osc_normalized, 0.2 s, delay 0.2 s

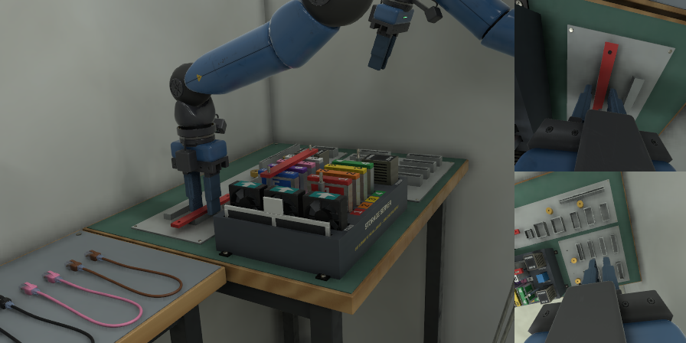R 455 -244 237, 34 -2 -94, -7 -100 0, 13. L 636 170 24, 0 0 -100, 100 0 0, 32. Base. Camera 48 850 352, 54 -79 -29, -84 -55 -7

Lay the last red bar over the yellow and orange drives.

[0.000, 0.000, 0.000, 0.000, 0.000, 0.000, 0.73, 0.000, 0.000, 0.000, 0.000, 0.000, 0.000, 1.00, 0.000, 0.000, 0.000]
